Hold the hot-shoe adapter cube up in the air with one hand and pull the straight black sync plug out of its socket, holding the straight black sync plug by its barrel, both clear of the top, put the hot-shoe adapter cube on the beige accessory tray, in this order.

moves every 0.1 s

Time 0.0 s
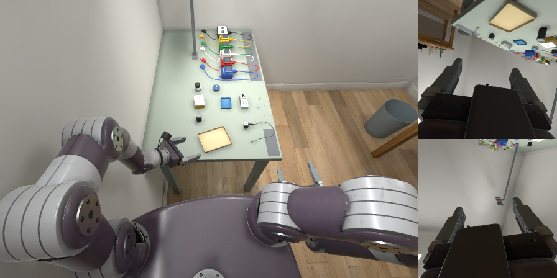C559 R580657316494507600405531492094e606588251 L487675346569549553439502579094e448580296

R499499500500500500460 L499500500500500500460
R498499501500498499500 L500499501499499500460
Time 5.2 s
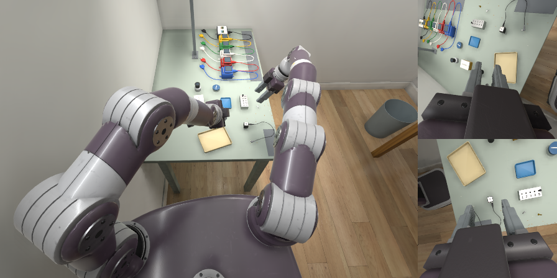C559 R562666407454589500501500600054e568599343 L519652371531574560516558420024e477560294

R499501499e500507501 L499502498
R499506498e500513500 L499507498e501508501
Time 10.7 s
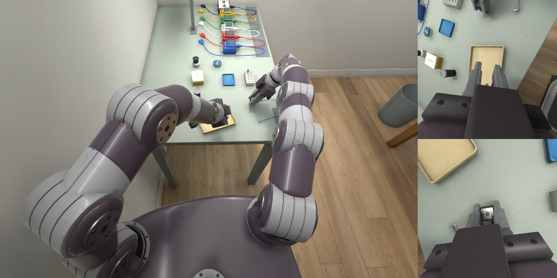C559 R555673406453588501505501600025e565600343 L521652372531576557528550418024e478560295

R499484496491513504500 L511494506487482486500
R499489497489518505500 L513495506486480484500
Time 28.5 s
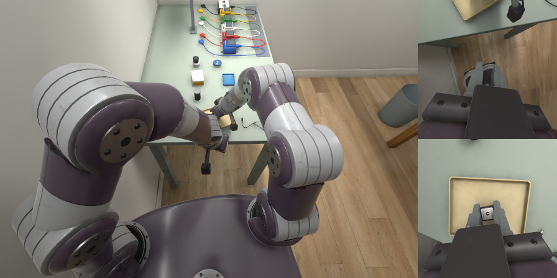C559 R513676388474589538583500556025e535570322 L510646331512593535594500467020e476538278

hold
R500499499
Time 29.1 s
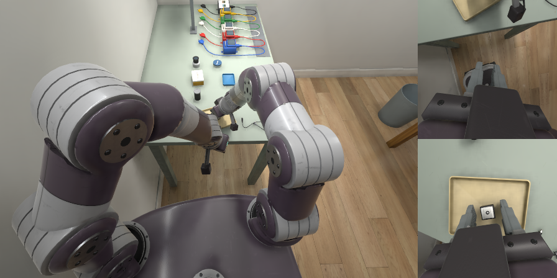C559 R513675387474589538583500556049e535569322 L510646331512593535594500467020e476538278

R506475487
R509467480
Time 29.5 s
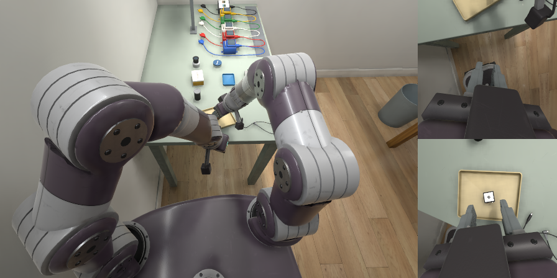C559 R517661380474588539583500556049e538557313 L510646331512593535594500467020e476538278

R506473477
R504483484
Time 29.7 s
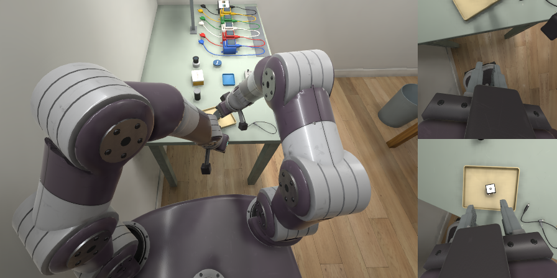C559 R518655375474588539583500556049e539552307 L510646331512593535594500467020e476538278

R502493492
R500498498
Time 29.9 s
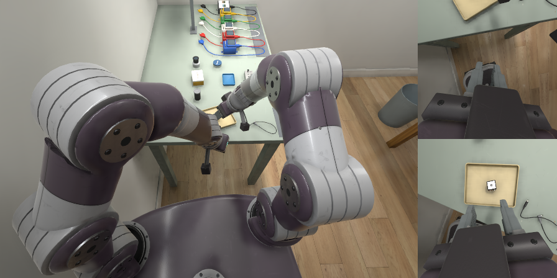C559 R519653373474589539583500556049e540550305 L510646331512593535594500467020e476538278

hold
hold
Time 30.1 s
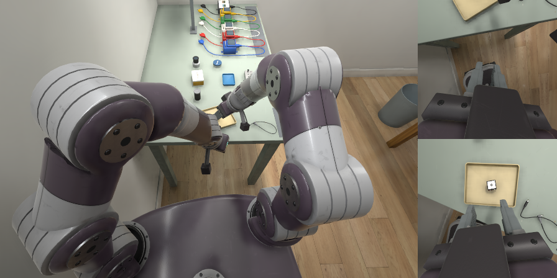C559 R518653373474589538583500556049e540550305 L510646331512593535594500467020e476538278

hold
hold
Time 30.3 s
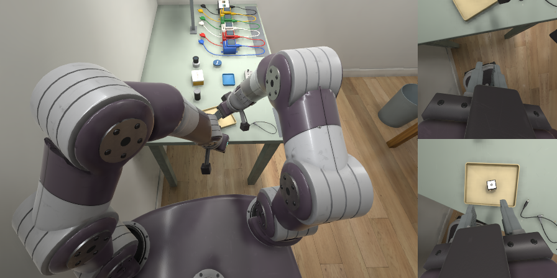C559 R518653373474589538583500556049e540550305 L510646331512593535594500467020e476538278

hold
hold
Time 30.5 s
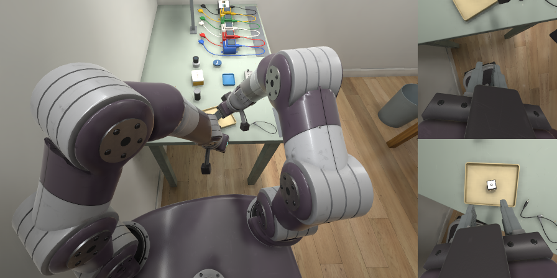C559 R518653373474589538583500556049e540550305 L510646331512593535594500467020e476538278

hold
hold
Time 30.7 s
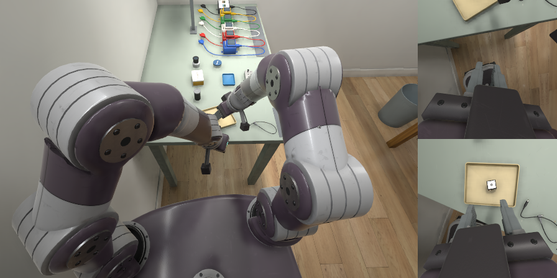C559 R518653373474589538583500556049e540550305 L510646331512593535594500467020e476538278

hold
hold
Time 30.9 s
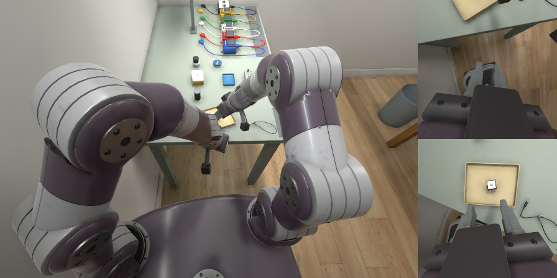C559 R518653373474589538583500556049e540550305 L510646331512593535594500467020e476538278

done
